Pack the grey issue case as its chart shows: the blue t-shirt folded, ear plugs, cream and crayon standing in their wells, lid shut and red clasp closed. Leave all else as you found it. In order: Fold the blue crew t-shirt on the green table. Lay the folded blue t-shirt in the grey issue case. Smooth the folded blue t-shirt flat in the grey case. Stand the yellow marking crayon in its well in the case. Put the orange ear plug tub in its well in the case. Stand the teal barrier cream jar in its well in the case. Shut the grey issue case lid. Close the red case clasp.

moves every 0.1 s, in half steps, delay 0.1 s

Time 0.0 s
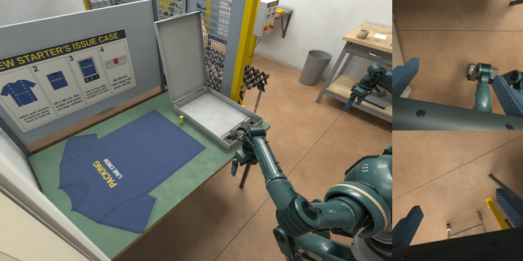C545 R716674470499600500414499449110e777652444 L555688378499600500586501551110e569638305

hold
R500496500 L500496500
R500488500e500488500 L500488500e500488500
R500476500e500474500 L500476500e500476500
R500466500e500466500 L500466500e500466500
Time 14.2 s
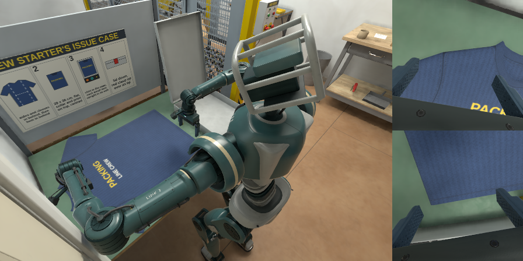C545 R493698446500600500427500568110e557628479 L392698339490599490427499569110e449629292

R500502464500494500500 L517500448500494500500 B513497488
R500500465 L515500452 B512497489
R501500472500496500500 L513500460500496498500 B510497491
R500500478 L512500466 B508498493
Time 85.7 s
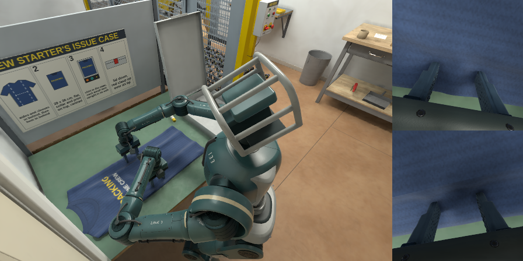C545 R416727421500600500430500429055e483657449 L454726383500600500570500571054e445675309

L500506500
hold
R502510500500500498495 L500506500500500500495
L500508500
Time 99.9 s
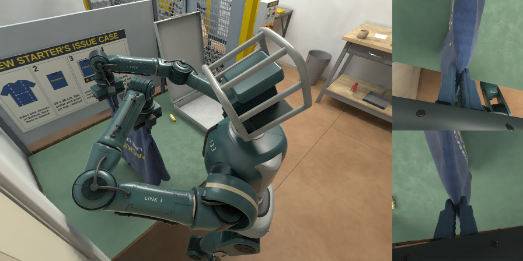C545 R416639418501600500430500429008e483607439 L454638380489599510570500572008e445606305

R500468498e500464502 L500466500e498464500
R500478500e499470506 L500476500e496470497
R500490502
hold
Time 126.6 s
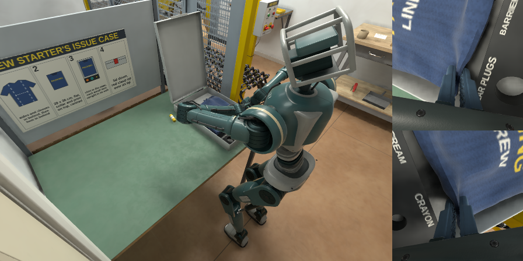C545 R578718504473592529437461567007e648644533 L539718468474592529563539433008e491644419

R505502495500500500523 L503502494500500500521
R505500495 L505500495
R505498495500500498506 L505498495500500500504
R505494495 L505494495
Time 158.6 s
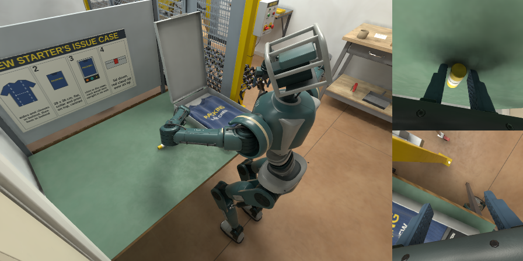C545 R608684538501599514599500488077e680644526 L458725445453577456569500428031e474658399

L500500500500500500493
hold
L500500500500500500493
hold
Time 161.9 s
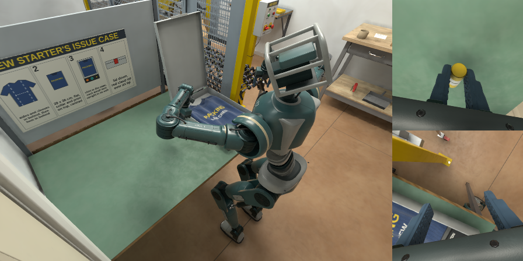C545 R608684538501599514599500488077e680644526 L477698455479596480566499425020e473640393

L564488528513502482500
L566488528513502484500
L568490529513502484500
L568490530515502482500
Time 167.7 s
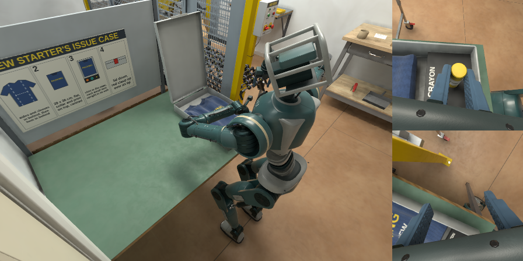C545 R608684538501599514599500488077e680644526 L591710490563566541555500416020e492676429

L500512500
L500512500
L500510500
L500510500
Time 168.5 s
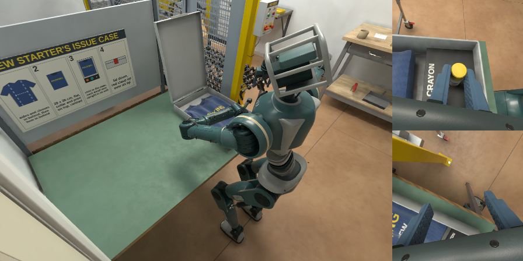C545 R608684537501599514599500488077e680644526 L591713490563566541555500416020e493678428

hold
hold
hold
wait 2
L500500500500500500514
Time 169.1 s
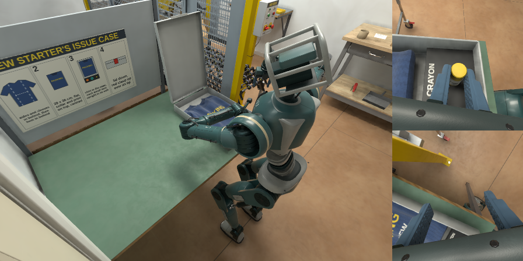C545 R608684538501599514599500488077e680644526 L591713490563566541555500416020e493678428

hold
hold
hold
hold
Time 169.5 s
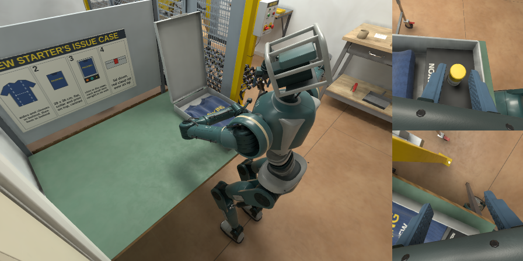C545 R608684538501599514599500488077e680644526 L591713490563566541555500416034e493678428

hold
hold
hold
L496486497
L491472494
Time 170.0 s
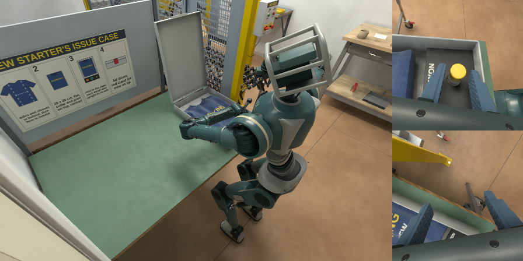C545 R608684538501599514599500488077e680644526 L591713490563566541555500416034e493678428

L485458491
L480450488
L474452487503496496500
L472460489505490495500
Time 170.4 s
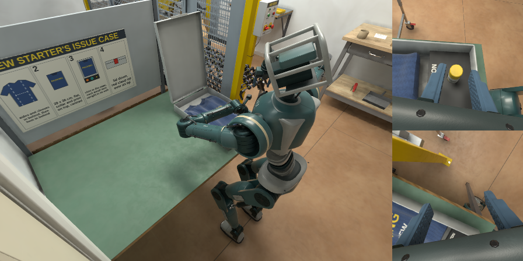C545 R608684538501599514599500488077e680644526 L588705488563566541555500417034e489673427

L465464490507488495500
L459464491507488493500
L453466491507486493500
L448470493507486493507
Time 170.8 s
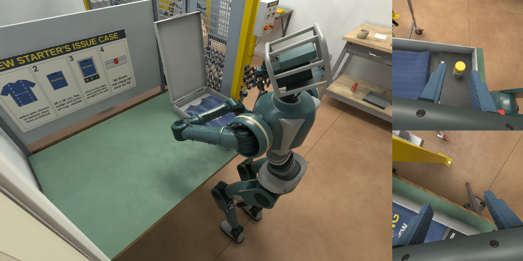C545 R608684538501599514599500488077e680644526 L580696485562561550562502421034e483671418

L447472492507486493500
L442472494508486491500
L438472497507486493500
L436474497507486493500
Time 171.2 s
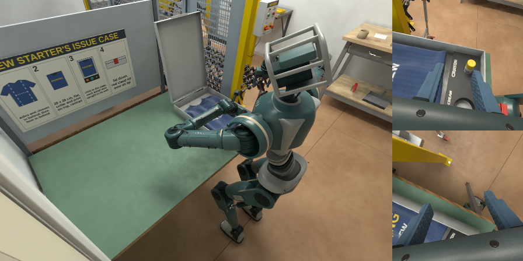C545 R608684538501599514599500488077e680644526 L568689483559555560570502429041e478670404

L435474498507488493500
L433476500507488493500
L430476504507486493500
L432478504507486493500
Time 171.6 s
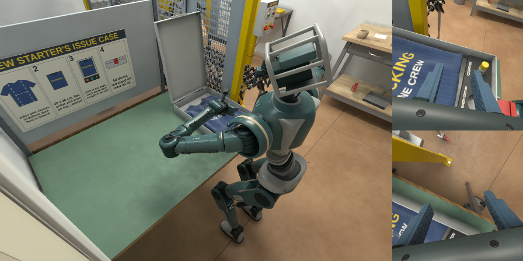C545 R608684538501599514599500488077e680644526 L553683483555548568577502436041e474666389

L434478504507486493500
L434478506507486493500e500482453
L435478509507486493500e501482460
L439478511507486493500
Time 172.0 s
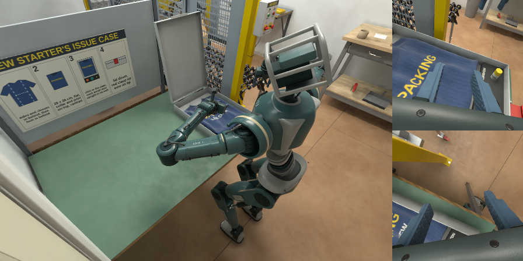C545 R608684538501599514599500488077e680644526 L538678484549541576584501445041e474662377

L443476512507486493500
L447476515507486493500
L449478515505488495500
L450478517505490497500
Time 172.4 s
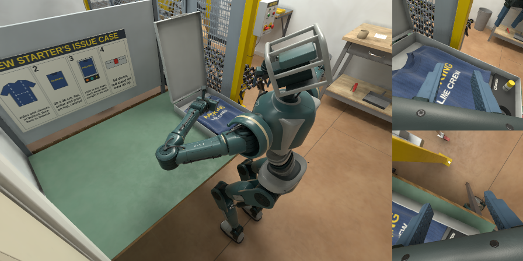C545 R608684538501599514599500488077e680644526 L525673486543534584589500454041e474660371

L448478519505490497500
L448478519503490496500
L448478519503490496500
L449478521505490497500
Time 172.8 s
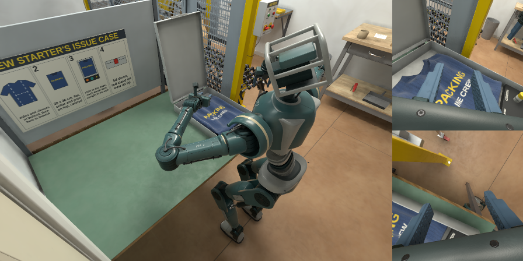C545 R608684538501599514599500488077e680644526 L514668490537531588592498461041e474660370

L447478521505490497500
L447480523503490496500e497492508
L447480525503490494500
L447478525503490496500
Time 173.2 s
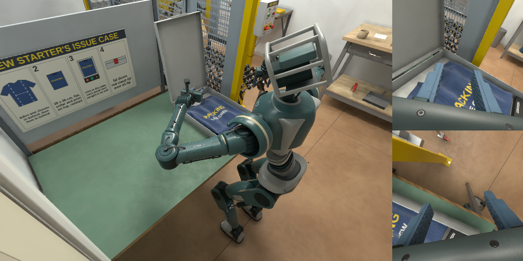C545 R608684538501599514599500488077e680644526 L502663495532527591595497468041e474659372

L447480525503490496500
L446478527505490497500
L446480529505490497500
L446480531503490496500
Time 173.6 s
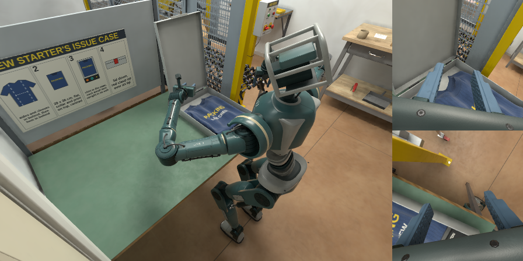C545 R608684538501599514599500488077e680644526 L491658501526524594597494475041e473659376

L446482531503490496500
L445480533505490497500
L447480533505490497500e498496532
L447482535503490496500e498490532
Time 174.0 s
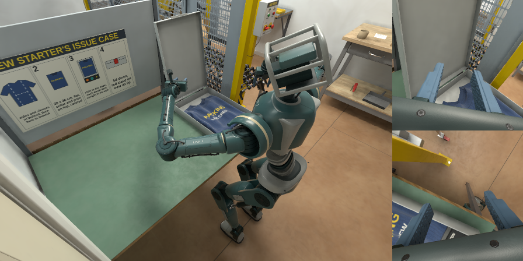C545 R608684538501599514599500488077e680644526 L478654508520521596598492482041e473660383

L447482537503490496500
L447482537503490496500
L446482539503490496500
L448482541505490497500
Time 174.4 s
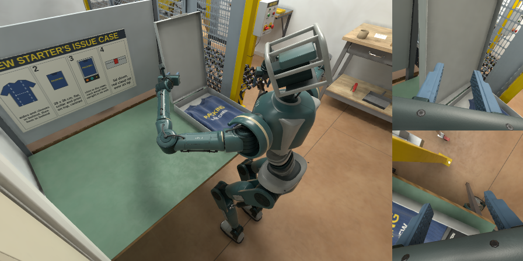C545 R608684538501599514599500488077e680644526 L467650516513518597599490488041e473659391

L449482544505490497500
L452482542503490496500
L461486534503492496500
L471492525502494498500
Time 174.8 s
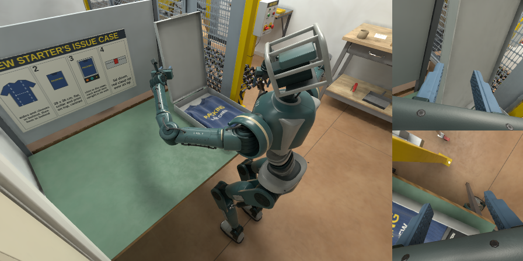C545 R608684538501599514599500488077e680644526 L455645525507515599599487495041e475659403

L483496513
L495498503500498500500
hold
hold
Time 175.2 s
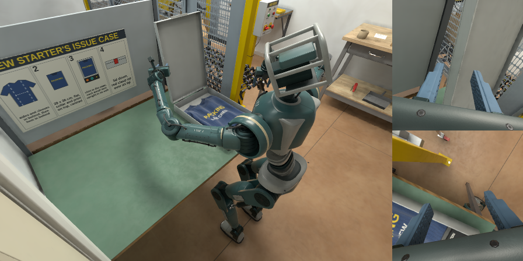C545 R608684538501599514599500488077e680644526 L451644528505514599599486497041e476658408

L500502510
L500502520
L501504527e508492524
L499504528
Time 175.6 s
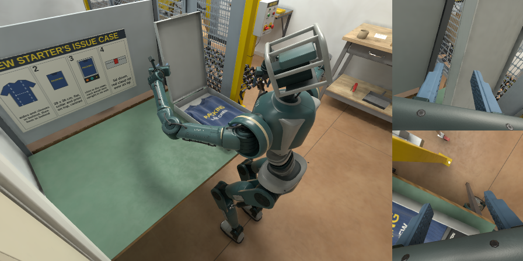C545 R608684538501599514599500488077e680644526 L451645531505514599599486497041e477658410

L499504530500498500500
L500504533500498500497
L500504533
L499504530500500500493
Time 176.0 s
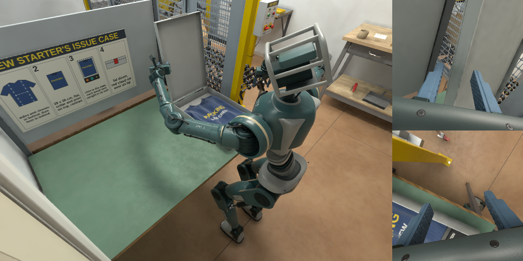C545 R608684538501599514599500488077e680644526 L451646537504514599599486498038e479656417

L497504526
L498504522
L500502512
hold
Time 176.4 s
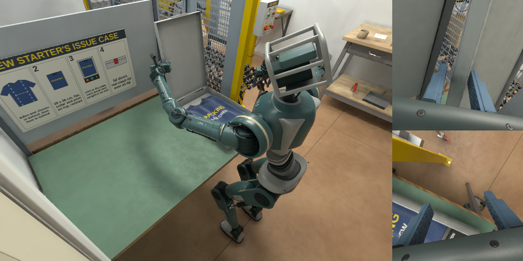C545 R608684538501599514599500488077e680644526 L451646543504514599599486498031e483656425

hold
L502500498500500500497
L505498495502500502500
L508496491502502502500
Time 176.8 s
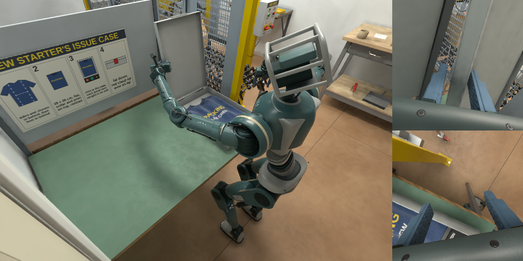C545 R608684538501599514599500488077e680644526 L451646544504514599599486498031e483656425

L510492488504504503500
L515490486505506505500
L519488483505508507500
L524484478506510509500
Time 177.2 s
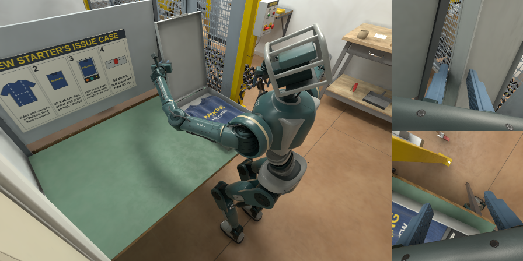C545 R608684538501599514599500488077e680644526 L453645541506512599599489495029e482657421

L527484476506510509500
L527484476506510509500
L529484477506512509500
L529488477506512509500
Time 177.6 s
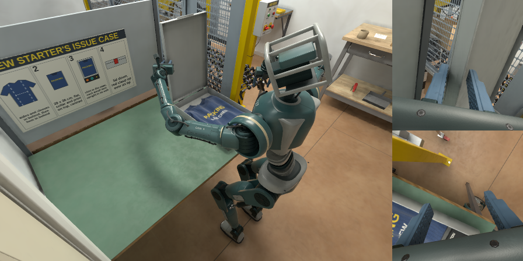C545 R608684538501599514599500488077e680644526 L458642536512508599599496488029e479660416

L527490476506510509500e493510472
L527492474506510511500e490506474
L527490474506510511500
L529492475506510511500
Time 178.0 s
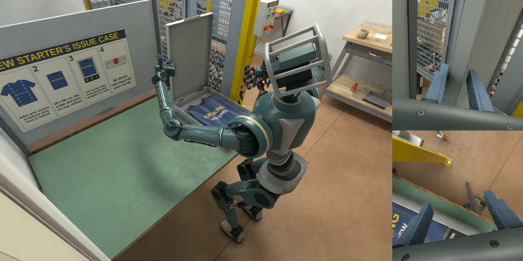C545 R608684538501599514599500488077e680644526 L464640531520505598598504480029e478663410

L527494474504510511500
L527496474504510511500
L527496474506508511500
L524498478504508509500
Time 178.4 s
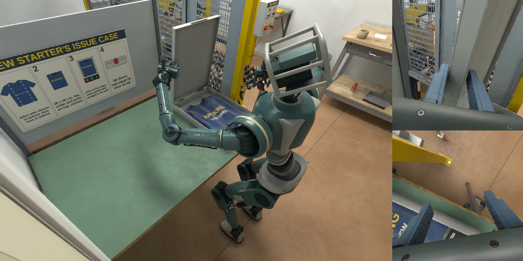C545 R608684538501599514599500488077e680644526 L470638525527503596595514473029e477665406

L517498483503506507500
L510500490501504504500
hold
hold
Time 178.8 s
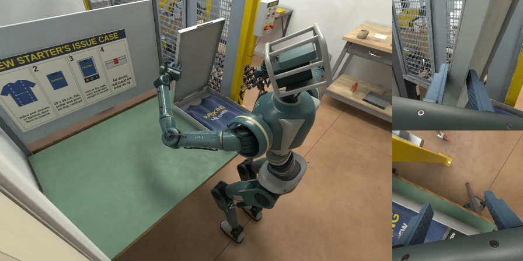C545 R608684538501599514599500488077e680644526 L474638521531502595593520470028e476667403

hold
L505500493501502504504
L513502484503506507500
L518502479504508509500
